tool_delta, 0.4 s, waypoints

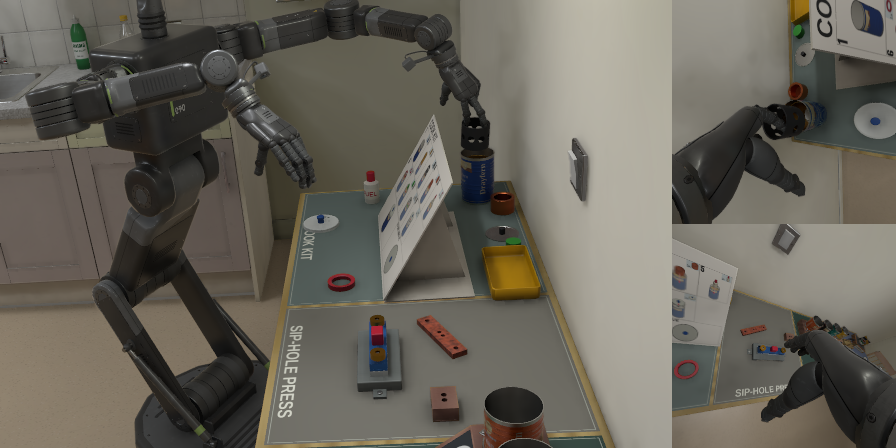R -146 590 1457, 1 100 1, 86 0 -52, 96, tips 15 -12 123, 21 106 124, 4 106 125, -13 107 122, -28 104 102. L 256 701 2054, 3 89 46, -60 -35 72, 96, tips 13 10 124, 24 -83 127, 6 -132 117, -10 -40 66, -21 -39 59. Base. Camera 925, -4 43 90, 100 8 0

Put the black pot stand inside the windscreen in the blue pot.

R500500500500499500500 L500492513509499496500t500500501i499517498m486484487r500500500l500499500 B500500500
